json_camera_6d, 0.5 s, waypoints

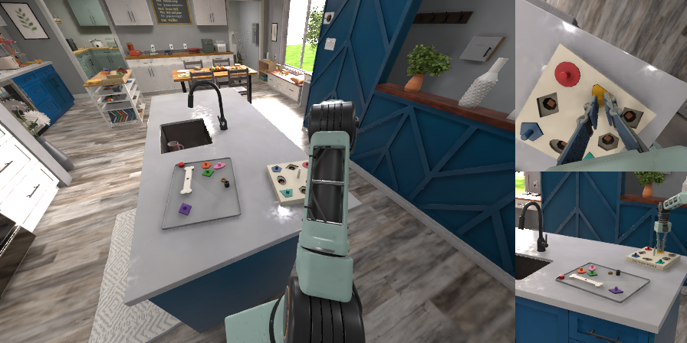R 291 1 868, 0 76 65, 89 30 -34, 14. Base. Head -16 41. Camera 630, 0 -76 -65
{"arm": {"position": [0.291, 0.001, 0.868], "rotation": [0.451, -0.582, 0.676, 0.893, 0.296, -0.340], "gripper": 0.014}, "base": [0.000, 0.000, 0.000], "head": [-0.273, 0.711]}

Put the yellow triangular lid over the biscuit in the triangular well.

{"arm": {"position": [0.291, 0.002, 0.868], "rotation": [0.450, -0.582, 0.677, 0.893, 0.297, -0.339], "gripper": 0.046}, "base": [0.000, 0.000, 0.000], "head": [-0.273, 0.712]}
